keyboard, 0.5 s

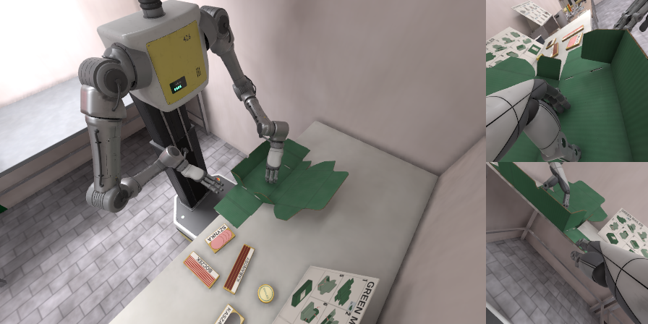R -237 942 632, 18 98 -9, 88 -20 -43, 39, tips 31 105 101, 29 155 104, 5 166 110, -19 157 105. L 96 905 666, -1 100 -1, 21 1 98, 70, tips 11 -5 133, 25 -91 135, 6 -91 135, -11 -94 131. Base. Camera 1723, -4 77 64, 100 5 0

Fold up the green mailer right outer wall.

R> d36 f41 w22 k2 e14 l3 x1 L> f4 w2 x2
